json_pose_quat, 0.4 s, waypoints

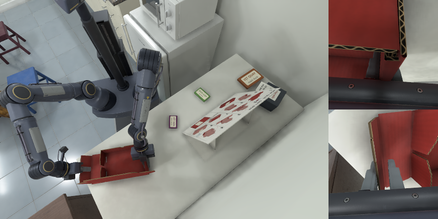R 508 -221 44, 2 34 -94, 7 94 34, 16. L 552 86 22, 56 -3 -83, 6 100 0, 9. Base. Camera 670 210 920, -41 3 -91, 21 97 -6
{"right": {"position": [0.508, -0.221, 0.044], "rotation": [0.004, 0.034, 0.984, 0.172], "gripper": 0.016}, "left": {"position": [0.552, 0.086, 0.022], "rotation": [0.295, 0.028, 0.955, -0.009], "gripper": 0.009}, "base": [0.000, 0.000, 0.000]}

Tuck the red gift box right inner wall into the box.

{"right": {"position": [0.509, -0.216, 0.056], "rotation": [0.006, 0.036, 0.967, 0.251]}, "left": {"position": [0.554, 0.085, 0.018], "rotation": [0.309, 0.027, 0.951, -0.010], "gripper": 0.008}}
